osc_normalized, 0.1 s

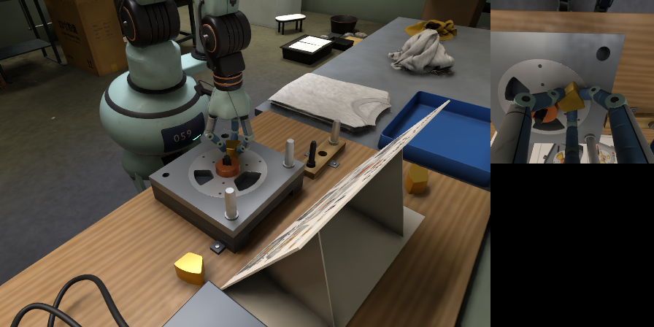R 293 -16 97, 0 0 -100, 37 93 0, 25, tips 0 -21 145, 17 10 146, -19 10 146. Base. Camera 775 -408 533, -58 52 -62, 68 73 -3

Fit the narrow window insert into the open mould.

[0.000, 0.000, -0.026, 0.000, 0.000, 0.000, 0.85, 0.000, 0.000, 0.000, 0.000, 0.000, 0.000, 0.000, 0.000, 0.000, 0.000, 0.000, 0.000]
